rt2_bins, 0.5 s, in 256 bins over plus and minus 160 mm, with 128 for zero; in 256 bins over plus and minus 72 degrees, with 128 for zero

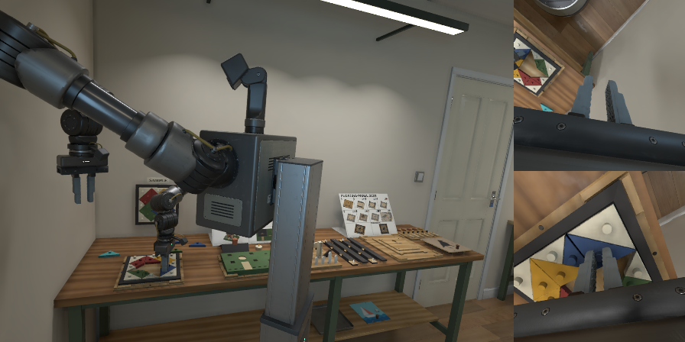R 446 -55 841, 0 0 -100, -40 92 -1, 10. L 420 300 1219, 0 0 -100, 29 96 0, 19. Base. Camera -300 767 1434, 39 -91 -14, -91 -41 8

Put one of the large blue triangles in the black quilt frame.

0 129 128 126 128 128 129 196 128 128 128 128 128 128 210 128 128 128
